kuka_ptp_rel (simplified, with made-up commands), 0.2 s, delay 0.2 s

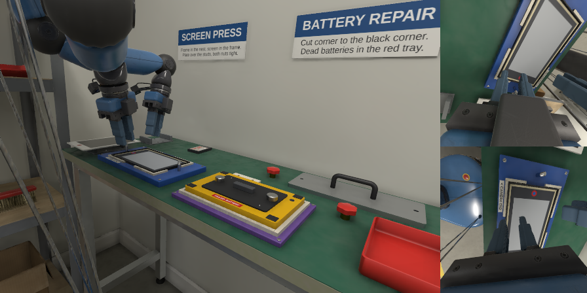R joints -56 -10 102 -9 -81 133, 293 42 86, 24 7 -97, 94 24 25, 23. L joints -17 11 77 10 -103 -57, 416 71 85, -29 -8 -95, -92 -24 30, 23. Torso joints 829. Base. Camera -109 -552 244, 80 54 -24, 57 -82 6

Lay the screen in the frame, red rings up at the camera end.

R: PTP_REL {A1 1.36, A2 3.09, A3 -2.83, A4 3.63, A5 1.16, A6 -14.29}
L: PTP_REL {A1 8.09, A2 -3.45, A3 4.39, A4 0.92, A5 0.19, A6 4.77}
